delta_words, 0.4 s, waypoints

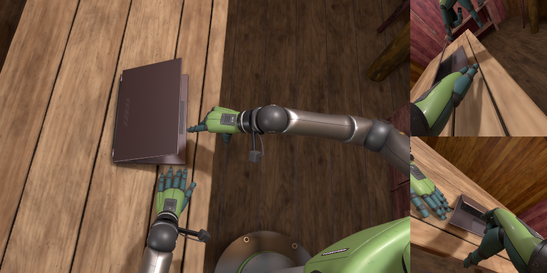R 62 977 401, -25 97 6, -94 -26 20, 72, tips 15 -12 123, 15 105 124, 6 44 74, -10 40 66, -21 39 60. L -22 1091 224, 5 99 12, -9 12 -99, 25, tips 56 -104 75, 27 -144 97, 9 -144 111, -18 -145 98, -40 -123 85. Camera 1917, 5 92 38, 100 -5 0

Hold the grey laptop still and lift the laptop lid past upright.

R left 10 down 60 away 10 tipnear 3 ccw 3 tipright 13t500500500i500500500m500500500r500500500l500500500 L right 10 up 15 away 5 tipaway 9 ccw 6 tipright 5 open 3t500500500i500500500m496493494r500501500l500499499
